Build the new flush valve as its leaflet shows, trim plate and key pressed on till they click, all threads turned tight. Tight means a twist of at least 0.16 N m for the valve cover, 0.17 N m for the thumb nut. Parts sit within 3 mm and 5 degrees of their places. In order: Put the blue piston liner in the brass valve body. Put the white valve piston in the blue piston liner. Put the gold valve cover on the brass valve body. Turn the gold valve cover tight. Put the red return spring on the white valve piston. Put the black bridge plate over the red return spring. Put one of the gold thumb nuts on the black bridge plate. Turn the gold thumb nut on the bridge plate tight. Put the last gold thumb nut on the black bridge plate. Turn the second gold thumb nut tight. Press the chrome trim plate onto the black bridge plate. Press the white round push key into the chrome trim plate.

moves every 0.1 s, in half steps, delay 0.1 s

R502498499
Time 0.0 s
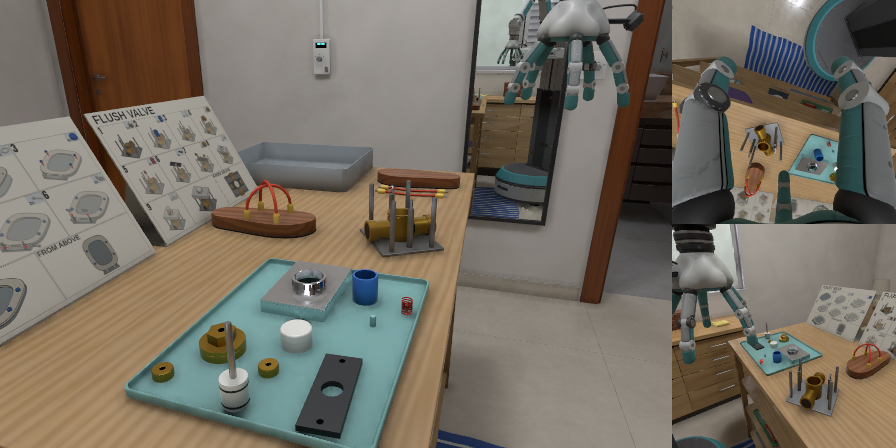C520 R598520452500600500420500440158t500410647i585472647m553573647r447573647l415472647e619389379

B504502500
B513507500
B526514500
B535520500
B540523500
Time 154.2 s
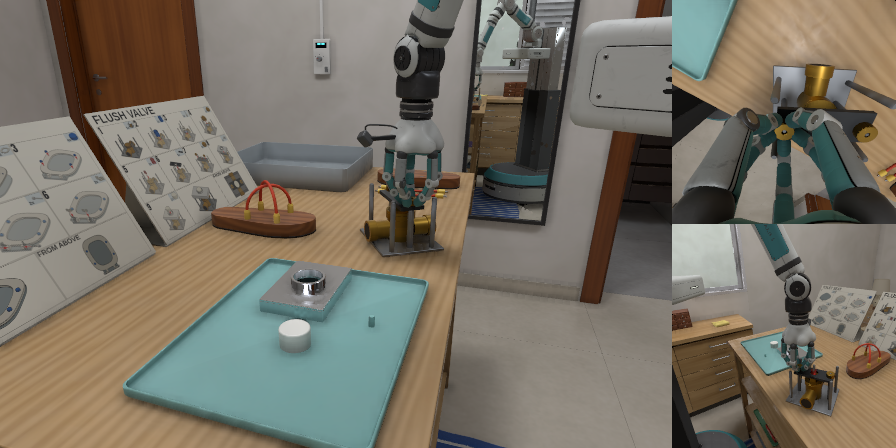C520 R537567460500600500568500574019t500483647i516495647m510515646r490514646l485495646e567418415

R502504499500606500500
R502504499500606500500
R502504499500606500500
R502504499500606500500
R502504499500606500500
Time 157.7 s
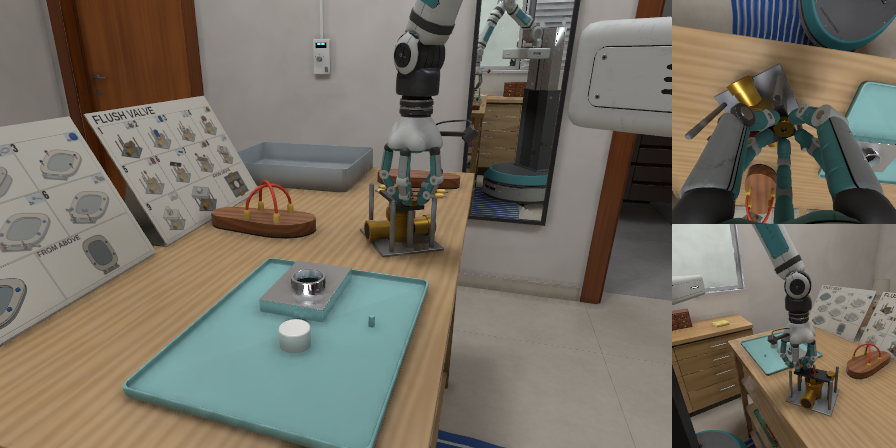C520 R537566460500600500414499449029t500478647i522493647m513518646r487518647l479493646e568417414

R502500499500394500500t500501500i499500500r501499500
R502502499500406500500t500504500i496501500m499497501r503496500l503501501
R502502499501424502500t500505500i495501500m498497500r503495499l504501500
R502502499501452502500t500505500i495502500m497496500r504495499l505501500
R504500498500480500500t500501500i499500500m497495500r503495500l506502500
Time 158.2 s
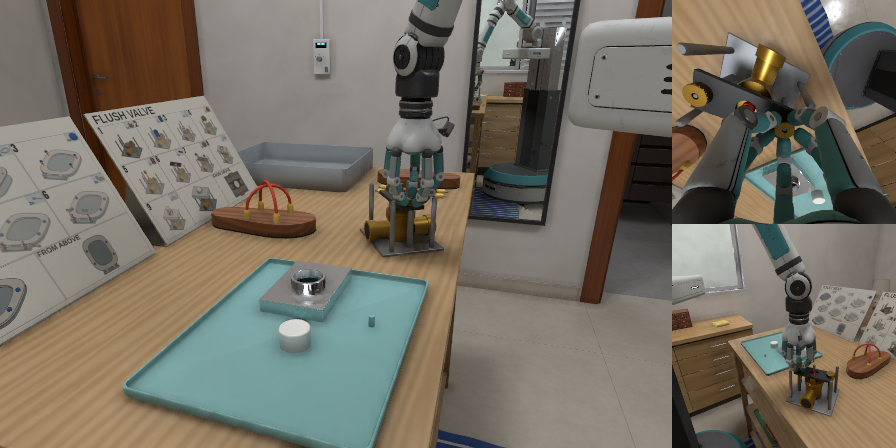C520 R537566460500600500479499402022t500481647i519494647m512516647r489515647l482494647e567417415

Ri500500499m499498500r501499500l505502500
R502500499t500504498i494502497m498497498r503496497l504501498
R502502499500500500500t500510495i487504493m494492494r508491493l510503493
Rt500514493i481506490m490487490r511487490l515505490
Rt500511495i486505493m492489493r509489493l512504493
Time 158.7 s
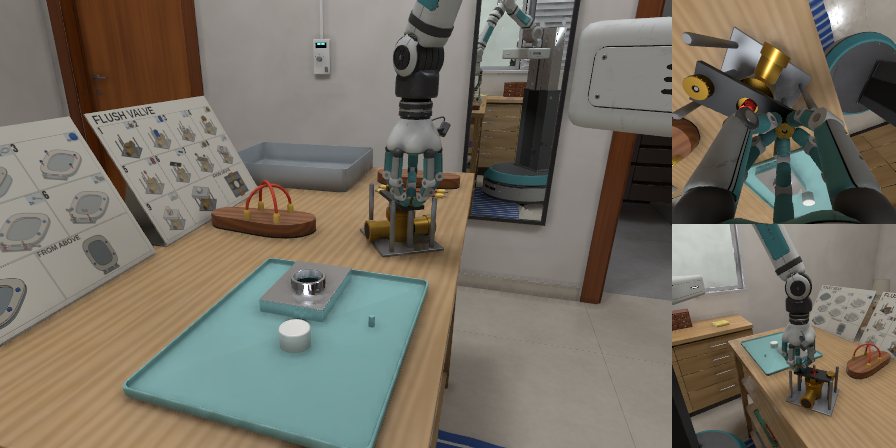C520 R537566460500600499484499401019t500482647i518494647m510515646r489514647l484495647e567417415

Ri486505493m492489493r510489492l513504493
R502498499t500511494i484506492m492487492r511487491l515504491
R504500498500516500500t500513493i482506490m490486490r512486489l517504490
R504504498500540500500m490485490r513485489
R504504498500566500500
R504504498500590500500i482507489
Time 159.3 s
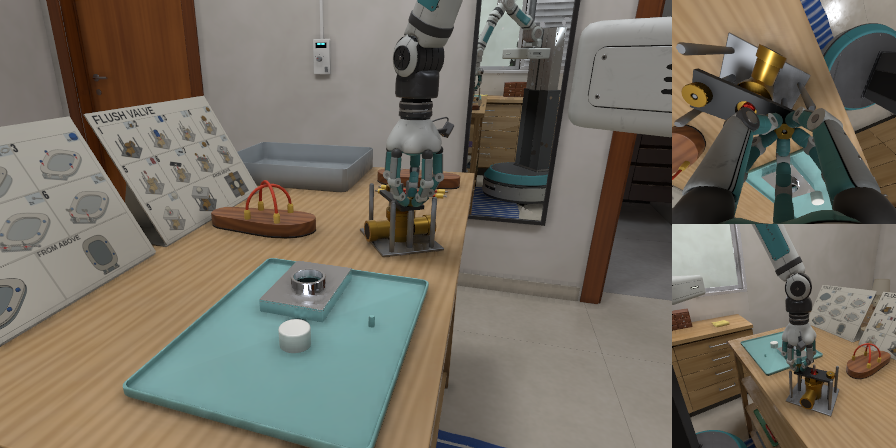C520 R537567460500600500471500404018t500483646i517494647m510514646r489513646l484495646e567418415

R504504498500602500500
R503504497500606500500
R501504497500608500500
R501504497500608500500i483508489m489486490r512486489l518503489
R501504497500606500500
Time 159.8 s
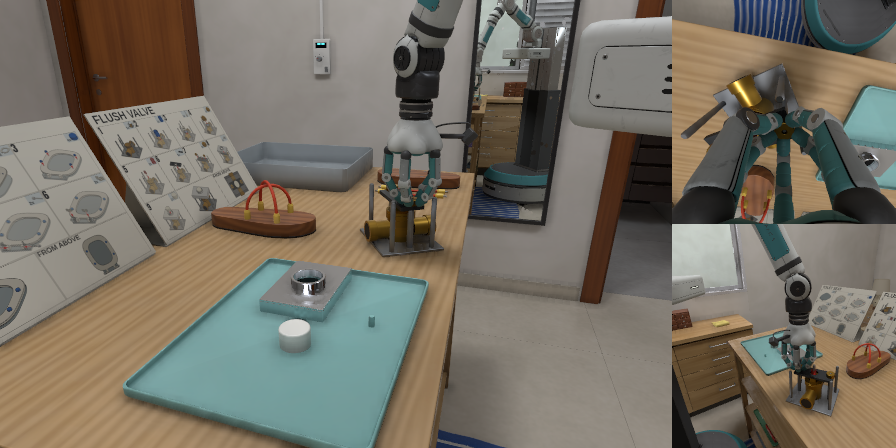C520 R537567460500600500407500463018t500483647i517494647m510514646r490513646l484495646e567418415

R501504497498606501500
R501504497498606501500
R501504497500608500500
R501504497500608500500i483509490l518502490
R501504497500606500500
